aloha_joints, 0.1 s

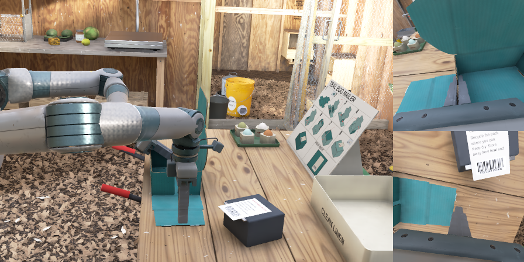R joints 114 43 -120 95 -75 78 -130, 637 -305 884, -1 -4 -100, -6 -100 4, 0. L joints 86 30 -97 122 -153 85 -87, 690 77 876, 81 -6 -58, -7 -100 0, 3. Torso joints 579. Base. Camera 443 -1368 1510, 19 92 -33, 98 -19 5
[1.504, 0.531, -1.690, 2.125, -2.662, 1.483, -1.510, 0.02, 1.991, 0.742, -2.090, 1.660, -1.306, 1.359, -2.269, 0.00, 0.579, 0.000, 0.000, 0.000]

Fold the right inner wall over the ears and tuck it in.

[1.501, 0.529, -1.693, 2.124, -2.671, 1.486, -1.506, 0.00, 1.992, 0.743, -2.092, 1.664, -1.312, 1.362, -2.266, 0.00, 0.579, 0.000, 0.000, 0.000]
